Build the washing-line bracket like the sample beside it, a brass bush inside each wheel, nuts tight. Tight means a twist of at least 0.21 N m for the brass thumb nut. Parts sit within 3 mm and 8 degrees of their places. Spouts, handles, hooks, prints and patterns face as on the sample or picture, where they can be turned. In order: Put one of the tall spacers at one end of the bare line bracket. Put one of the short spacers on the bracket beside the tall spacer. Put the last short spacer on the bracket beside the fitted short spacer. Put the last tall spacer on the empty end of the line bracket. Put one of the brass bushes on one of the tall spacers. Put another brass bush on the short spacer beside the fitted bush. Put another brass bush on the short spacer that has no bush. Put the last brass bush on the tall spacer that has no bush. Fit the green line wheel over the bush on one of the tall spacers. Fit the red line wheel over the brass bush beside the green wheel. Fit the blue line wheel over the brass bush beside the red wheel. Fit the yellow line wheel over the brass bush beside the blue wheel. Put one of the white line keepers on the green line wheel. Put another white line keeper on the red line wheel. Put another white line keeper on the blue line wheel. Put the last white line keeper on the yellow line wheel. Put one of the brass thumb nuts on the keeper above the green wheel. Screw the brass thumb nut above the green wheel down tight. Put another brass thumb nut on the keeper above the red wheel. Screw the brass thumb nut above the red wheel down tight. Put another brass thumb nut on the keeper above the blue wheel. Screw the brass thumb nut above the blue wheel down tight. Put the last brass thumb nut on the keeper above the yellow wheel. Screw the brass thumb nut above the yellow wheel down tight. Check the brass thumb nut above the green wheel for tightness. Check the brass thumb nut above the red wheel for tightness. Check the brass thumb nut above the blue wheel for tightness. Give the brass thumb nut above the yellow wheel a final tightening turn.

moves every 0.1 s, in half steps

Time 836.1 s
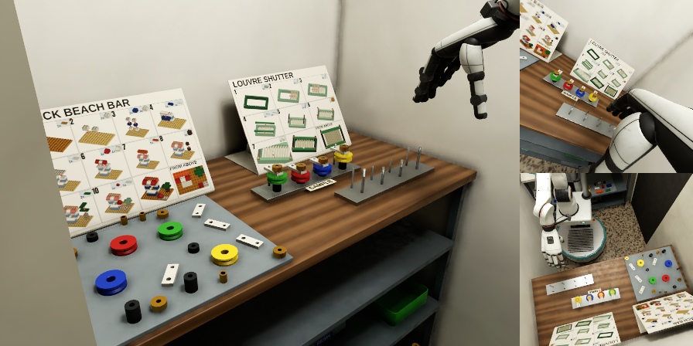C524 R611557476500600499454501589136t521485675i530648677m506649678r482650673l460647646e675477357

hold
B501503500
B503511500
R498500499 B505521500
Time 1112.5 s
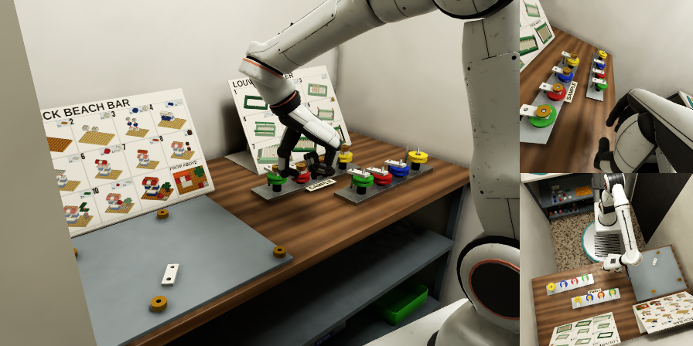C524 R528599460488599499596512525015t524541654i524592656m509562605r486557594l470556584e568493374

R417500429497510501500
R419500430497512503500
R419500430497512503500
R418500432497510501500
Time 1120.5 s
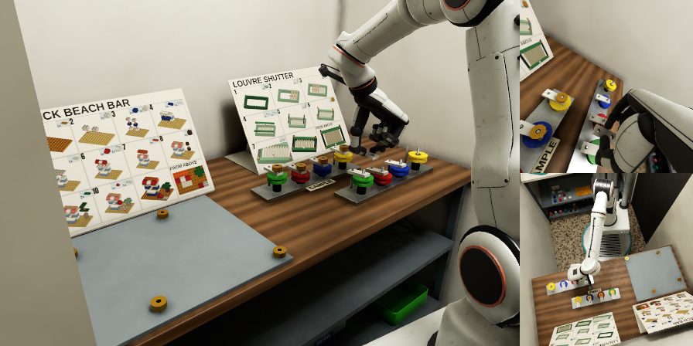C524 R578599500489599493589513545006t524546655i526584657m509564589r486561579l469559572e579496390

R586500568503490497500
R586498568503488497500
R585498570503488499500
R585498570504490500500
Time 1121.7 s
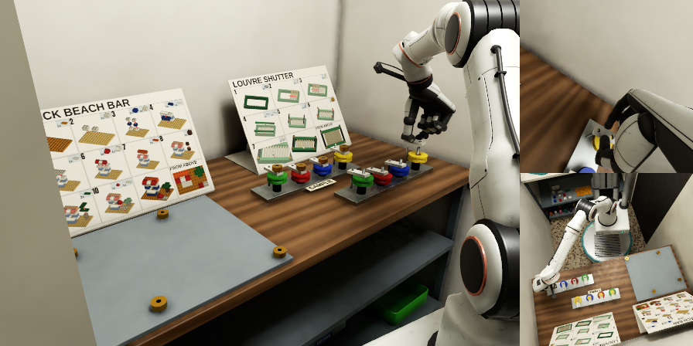C524 R619603534490599493581513557006t524546655i526584657m509564589r486561579l469559572e592513415

R499498497
hold
R499500497503502499500
R497504497506506501500
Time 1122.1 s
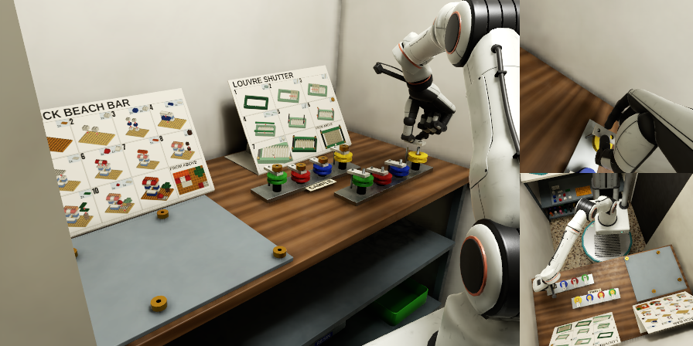C524 R619603534490599494582512556006t524546655i526584657m509564589r486561579l469559572e592513414

R498506495506508501500
R500504496
R499504497t501507496i501495498
hold
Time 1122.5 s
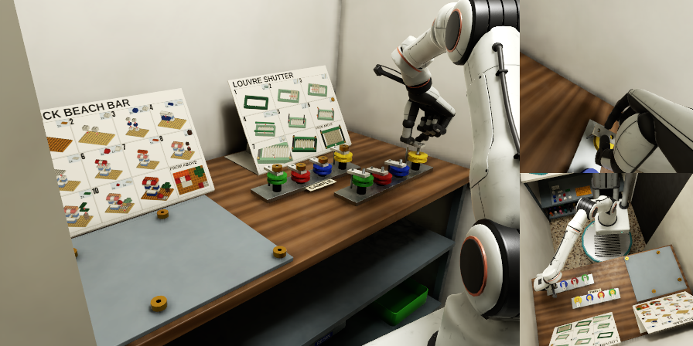C524 R619605534490599497584510554006t524546655i526584657m509564589r486561579l469559572e592512413

R499504497
R499504497
R501506498
R501506498
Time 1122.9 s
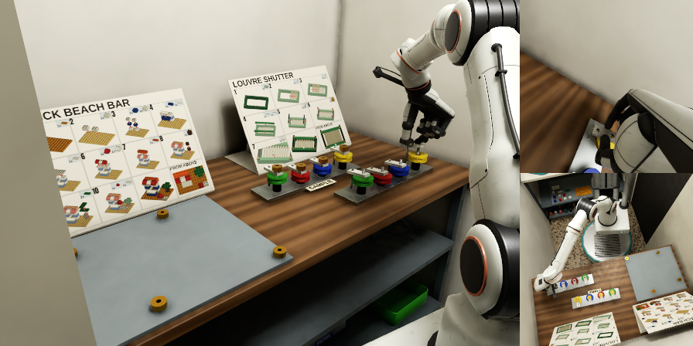C524 R619606534490599497584510554006t525547654i526584657m509564589r486561579l469559572e592513414

R501508498
R499510497
R501510498
R501494498
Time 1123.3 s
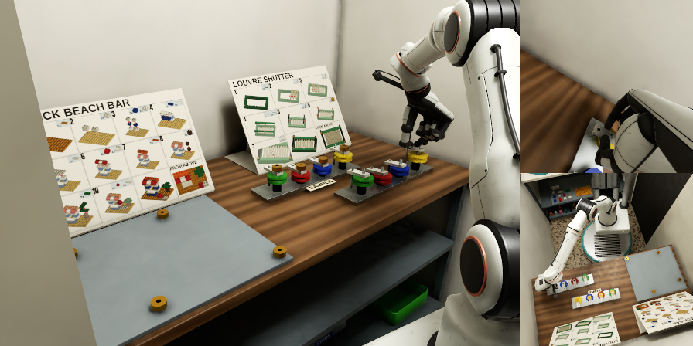C524 R619608534490599497584510554006t524546654i526584657m509564589r486561579l469559572e592513414

hold
hold
hold
hold
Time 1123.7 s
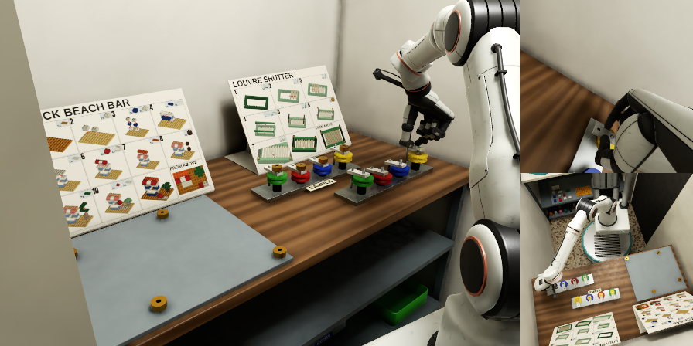C524 R619607534490599497584510554006t525546654i526584657m509564589r486561579l469559572e592513414

hold
hold
R499500497
hold
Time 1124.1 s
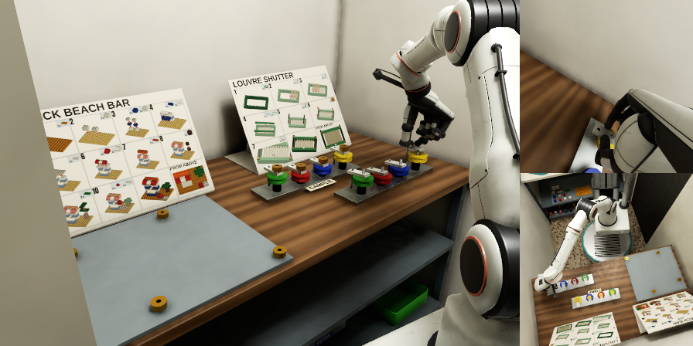C524 R619607534490599497584510554006t525547654i526584657m509564589r486561579l469559572e592513414

R499502497
R499502497
R499504497
R499504497
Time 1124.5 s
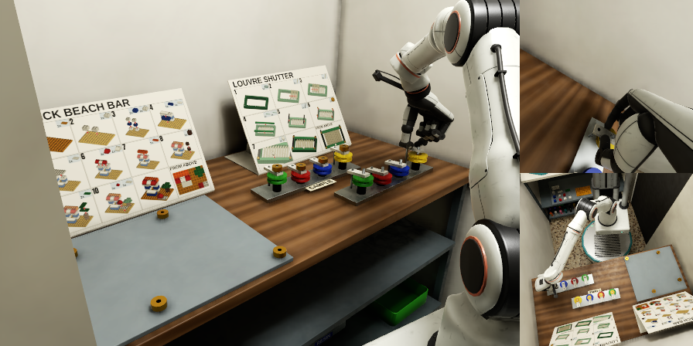C524 R619608534490599497584510554006t524547654i526584657m509564589r486561579l469559572e592513414

R501506498
R501506498
R501506498
R500504500
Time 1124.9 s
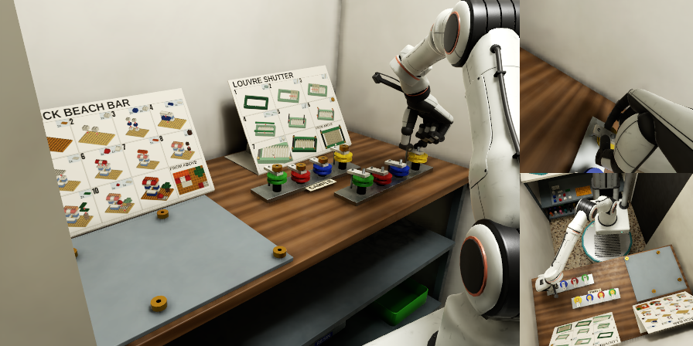C524 R619610534490599497584510554006t524547654i526584657m509564589r486561579l469559572e592513414

hold
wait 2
Rt501503499i500497499
Rt500499500i500499500
Ri500501500
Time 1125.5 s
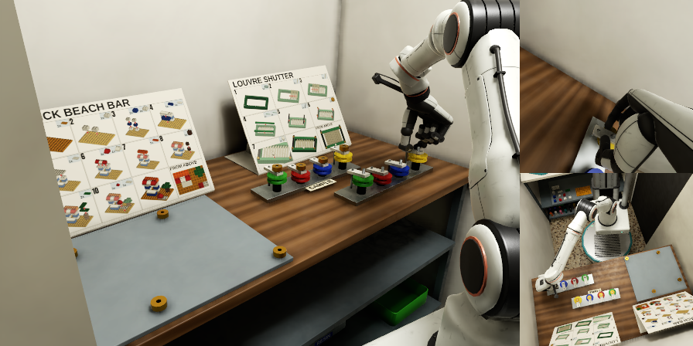C524 R619610534490599497584510554007t524546654i526583657m509564589r486561579l469559572e592514415

Rt500498500i500502500
Rt500498500i500504500
Rt500496500i499507500m500498505r500498503l500499502
Rt500498501m500499508r500497509l501497508
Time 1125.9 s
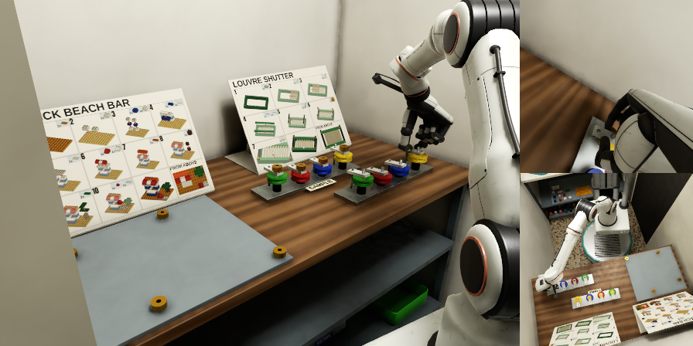C524 R619610534490599497584510554011t524543654i526588657m509564590r486560580l469559572e592514415

Ri499503500m500499508r500499507l501498505
Rm500500509r500499504l502497505
Rm500499508r500500503l501498504
Rm500499507l501498504
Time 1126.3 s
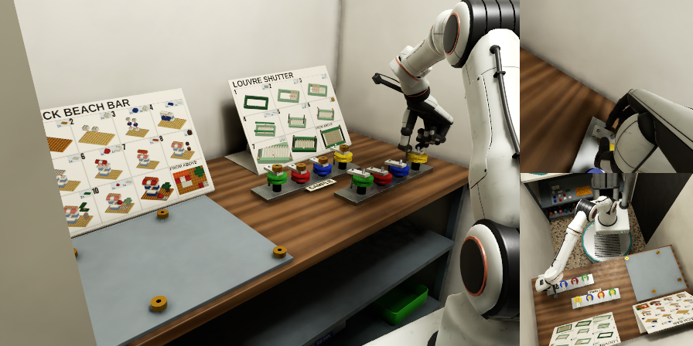C524 R619610534490599497584510554013t524542655i525591657m509562602r486558588l470555580e592514415

Rm499500503r500500503
Rm499500502r500500503l500500502
Rr500500503
Rm500500501r500500503l500501502
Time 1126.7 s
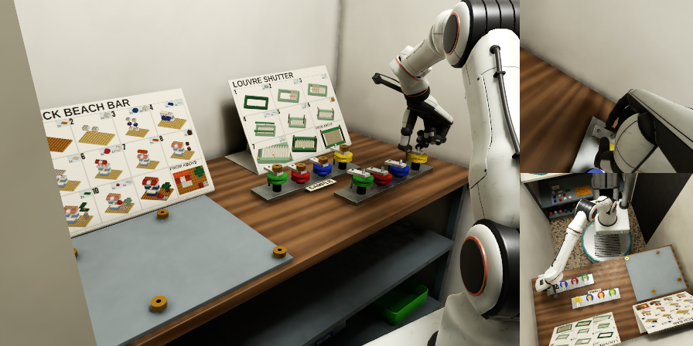C524 R619610534490599497584510554013t524542655i525591657m508562605r486558592l470555583e592514415

Rr500499502
R500498496
R496496494
hold
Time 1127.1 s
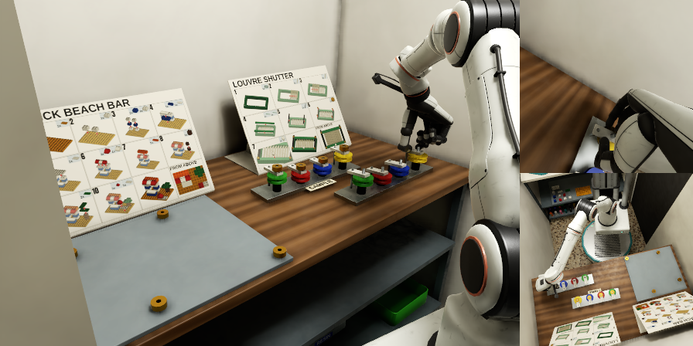C524 R618610534490599497584510554013t524542655i525591657m509562605r486557594l470555584e592513414

hold
hold
R501484498
R501468498
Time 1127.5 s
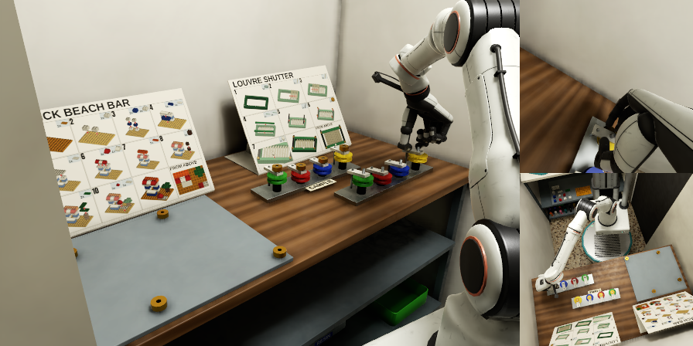C524 R618608534490599497584510554013t524542655i525591657m509562605r486557594l470555584e592513414

R499450497
R499442497
R499448497
R499462497
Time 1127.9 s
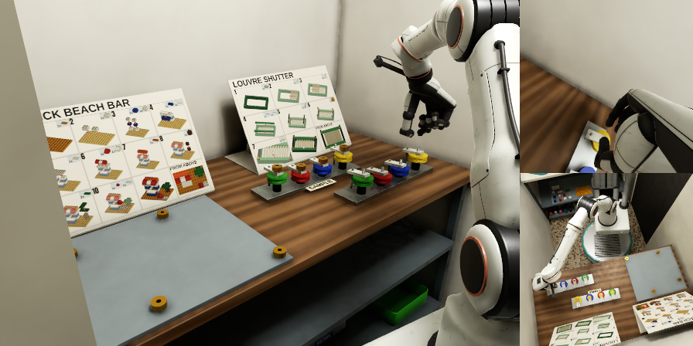C524 R618597534490599497584510554013t524542655i525591657m509562605r486557594l470555584e592511412

R499478497
hold
R501498498
hold
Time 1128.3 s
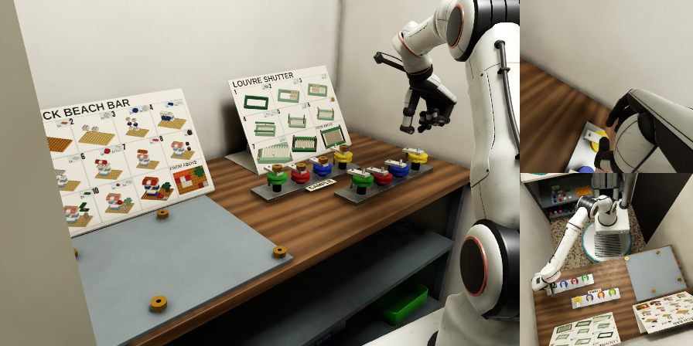C524 R618596534490599497584510554013t524542655i525591657m509562605r486557594l470555584e592511412

hold
Rt500496505i498506507
Rt500481517i496524519
Rt501463522i496544520
Rt501455514i498542510
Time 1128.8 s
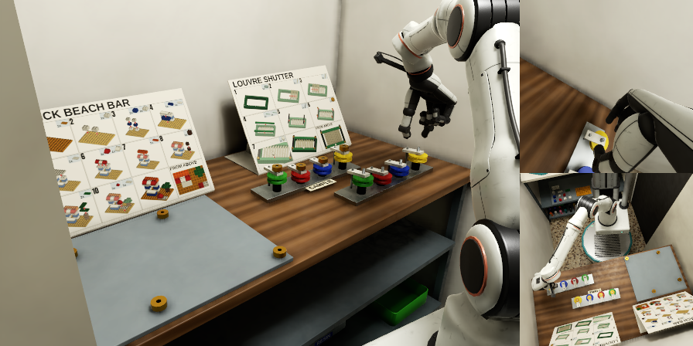C524 R618596534490599497584510554046t524522673i520618677m509562606r486557594l470555584e592511412

Rt499464503i502525501
Rt497481498i502513497
Rt497491498
Rt498496499i500504499
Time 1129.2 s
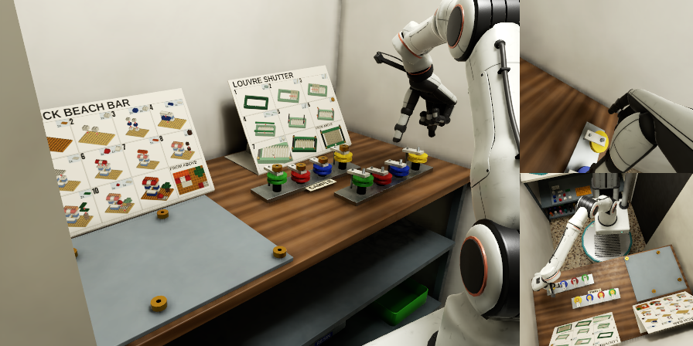C524 R618596534490599497584510554096t522487676i522647676m509562606r486557594l470555584e592511412

hold
hold
hold
R483498488500496500500t500507502i500497501
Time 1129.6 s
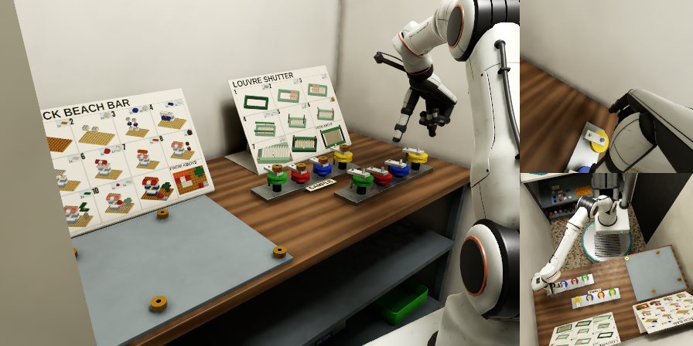C524 R618596534490599497584510554099t521484675i522648676m509562606r486557594l470555584e592511412

R464498478500490500500t500513502i499492502
R438496467501482498500t500515501i499489502
R419496456501476498500t500511500i500489501
R407496449501472498500t500508499i500489499
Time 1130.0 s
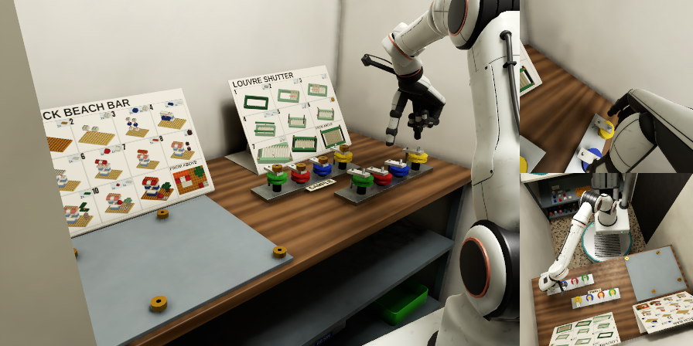C524 R606596527491600496576509564077t521500677i521636679m509562606r486557594l470555584e588504404

R403498447500472500500t500511500i500490500
R403498447500472500500t500512500i500490500
R405498448500472500500t500512500i500488500
R401496446499470502500t500510500i500490500
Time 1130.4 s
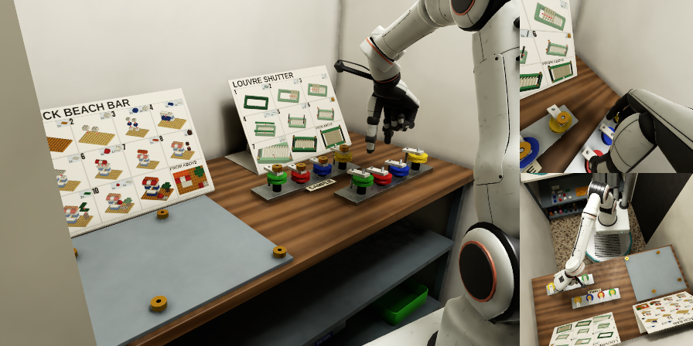C524 R585596516494600495561508579057t521514677i521622678m509562606r486557594l470555584e583497391

R403496447499470502500t500509500i500489500
R405496448500472500500t500509500i500488500
R401498446500472500500t500509500i500488500
R403498447499472502500t500509500i500487500
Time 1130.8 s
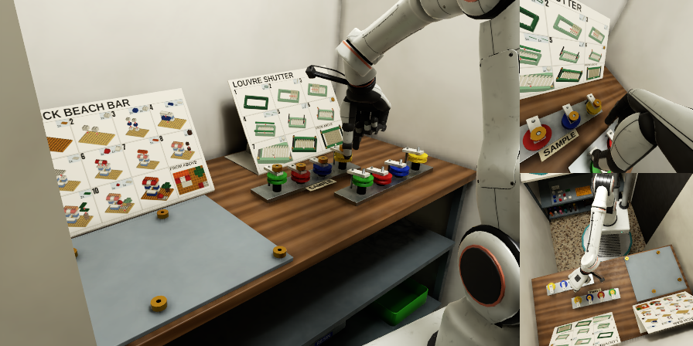C524 R563595505496600495542506590038t521525677i521607678m509562606r486557594l470555584e580493381

R403498447499470502500t500509500i500494500
R403498447499470502500t500503500i500494500
R404498450499472502500t500504500i500496500
R402498449499472502500t500501499i500496499
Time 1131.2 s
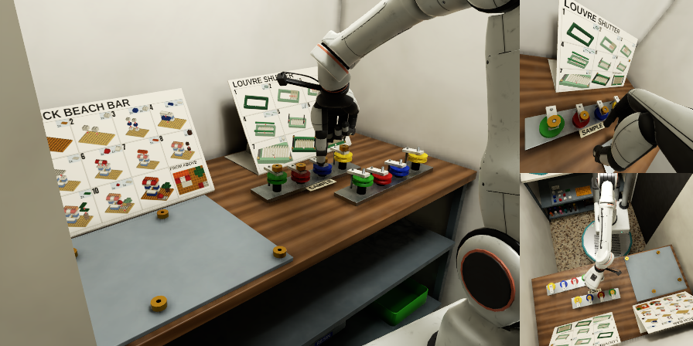C524 R542595493498600494521506598027t521532677i522599678m509562605r486557594l470555584e578491374

R402496449501470503500t500506499i500493499m500500497r500501497l500500498
R403498447501470503500t500501500i500499500m500501500r499500500l501500500
R403498447499472502500t500503500i500496500m500500499r500500499
R403498447499472502500t500499500i500502500m500500502r500500502l500500501
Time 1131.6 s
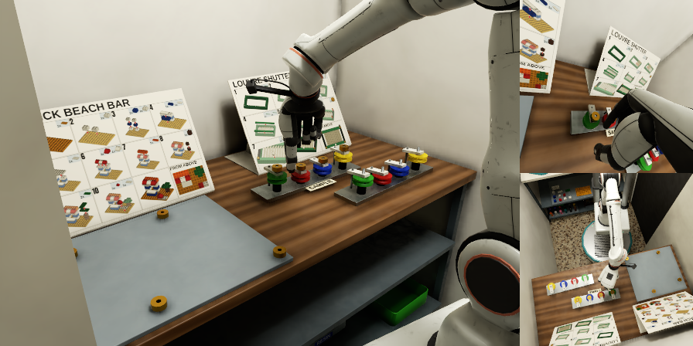C524 R520595482500600495499505600022t521536676i522596678m509562604r486557593l470555584e576490370

R404496450499472502500r500500501
R404496450499470502500t500499500i499502500
R400496448501470503500i499501500
R405498448501472503500
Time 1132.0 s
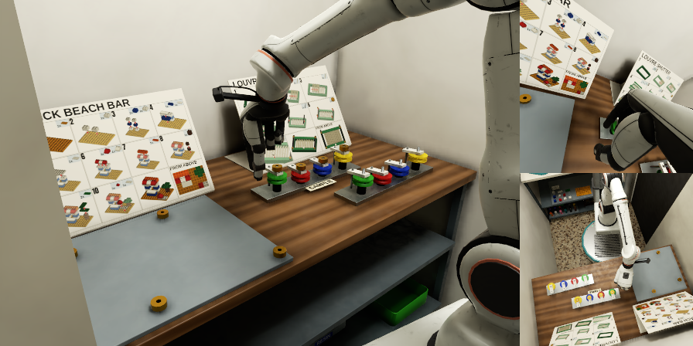C524 R499595470501600496477504597022t521535676i522597678m509562605r486557594l469555584e573490369

R405498448498472504500
R402498449498470504500
R402496449501470503500
R404496450501472503500
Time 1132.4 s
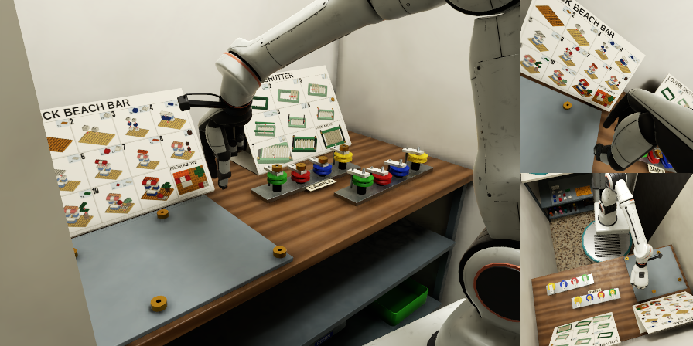C524 R478595459502600497456503590023t521535676i521597678m509562606r486557594l469555584e568492369

R402498449500472504500
R404498450500470504500
R403496447501470503500
R404496450501472503500
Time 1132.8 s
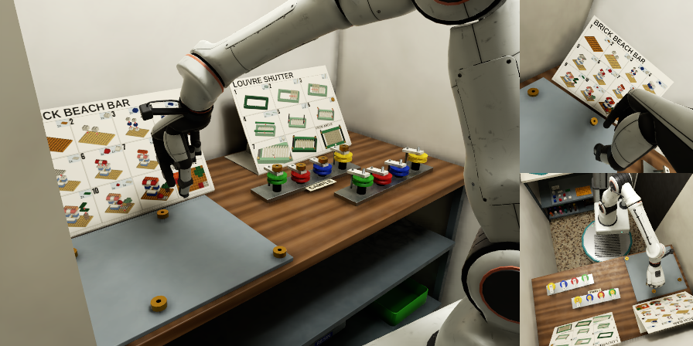C524 R456595448502600499437502578023t521535676i521597678m509562606r486557594l469555584e560494371

R404498450498472504500
R406498451498472504500
R404498450500472504500
R406504451500472504500
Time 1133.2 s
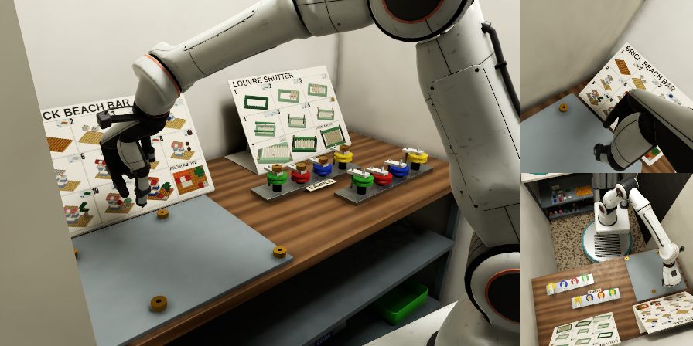C524 R435595436502600499422502563023t521535676i521597678m509562606r486557594l469555584e550499373

R406510451500470504500
R408520451500470504500
R411532453500474504500
R425550461500480504500
